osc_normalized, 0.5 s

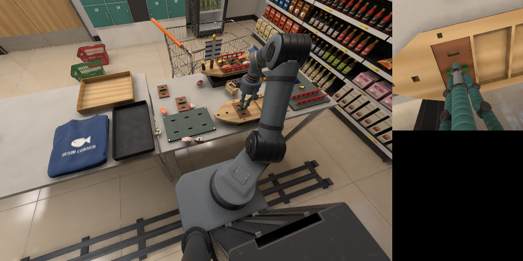R 471 -297 73, -4 -2 -100, 49 -87 0, 25. Base. Camera 6 148 726, 50 -16 -85, -30 -95 0

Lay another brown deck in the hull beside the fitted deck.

[0.234, 0.354, 0.188, -0.012, -0.008, -0.291, 0.42, 0.000, 0.000, 0.000]
